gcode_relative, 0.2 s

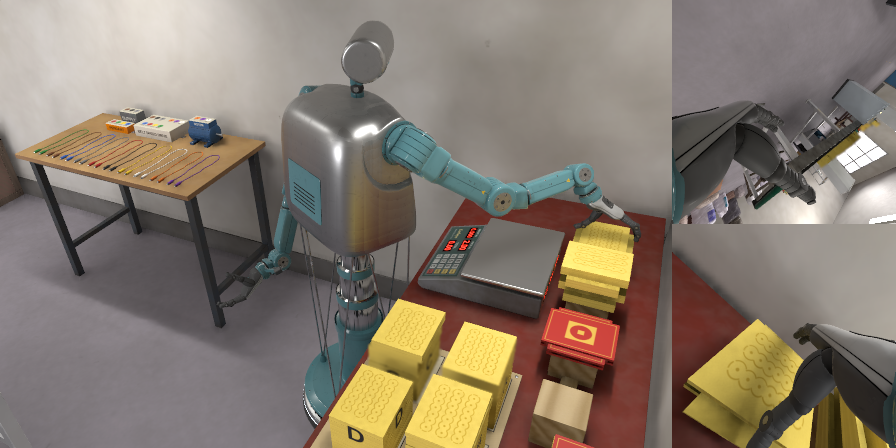R 602 -480 924, 0 -2 -100, 48 -88 1, 96, tips 15 -37 106, 21 130 107, 4 130 108. L -379 236 740, -92 2 39, 39 1 92, 96, tips 15 12 123, 21 -106 124, 4 -106 125. Base. Camera -810 -1246 1933, 43 72 -54, 83 -55 -7

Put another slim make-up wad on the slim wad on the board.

T1 G91 G1 X0.4 Y0.4 Z-0.8 A-0.1 B0.3 C0.0 S96.0
